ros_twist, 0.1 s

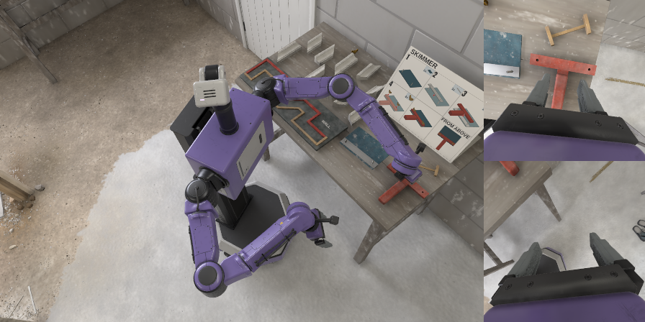R 478 -117 982, 36 25 -90, 57 -82 0, 94. L 662 234 962, 14 31 -94, 92 -40 0, 54. Base. Camera 577 -523 2266, -35 36 -87, 86 49 -14

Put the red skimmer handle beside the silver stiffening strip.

right_twist: {linear: {x: 0.000, y: 0.000, z: 0.000}, angular: {x: 0.00, y: 0.00, z: 0.00}}
right_gripper: {position: 0.094}
left_twist: {linear: {x: 0.001, y: 0.004, z: -0.051}, angular: {x: 0.00, y: 0.00, z: 0.00}}
left_gripper: {position: 0.054}
cmd_vel: {linear: {x: 0.000, y: 0.000}, angular: {z: 0.00}}
